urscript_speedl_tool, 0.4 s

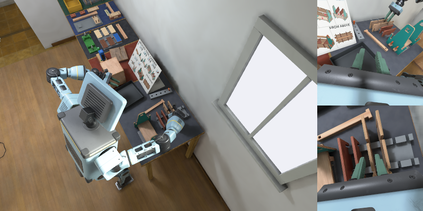R 107 1678 841, -23 86 45, 89 0 45, 27. L -354 1554 1074, 86 47 -18, -21 0 -98, 30. Base. Camera 1791, 0 87 48, 100 0 0

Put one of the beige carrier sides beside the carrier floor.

speedl(in_tool([-0.020, 0.001, 0.074, -0.02, -0.01, -0.01]), a=5) # right
rq_move(193) # right
speedl(in_tool([0.000, 0.000, 0.000, 0.00, 0.00, 0.00]), a=5) # left
rq_move(185) # left
set_base([0.000, 0.000, 0.000])
